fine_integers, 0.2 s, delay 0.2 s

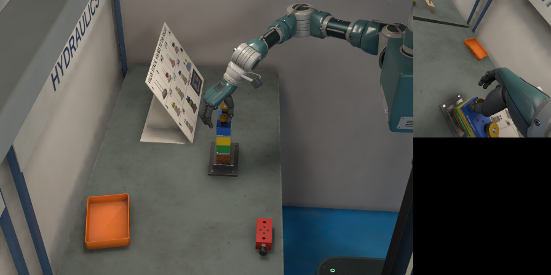R 601 -30 215, -1 0 -100, 87 50 0, 46, tips 23 15 124, 24 76 125, 6 76 125, -10 40 66, -21 39 59. Base. Camera 511 1411 1334, 7 -77 -64, -100 -8 -1
60080,-3044,21521,-15679,-27170,38,4578,2328,1524,12449,2401,7603,12546,637,7602,12516,-967,4009,6614,-2131,3925,5930,0,0,0

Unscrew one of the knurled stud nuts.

58681,-4835,21452,-15742,-27205,11,4181,1090,1970,12405,2396,7597,12549,663,7603,12524,-968,4010,6626,-2109,3920,5894,0,-22,-24
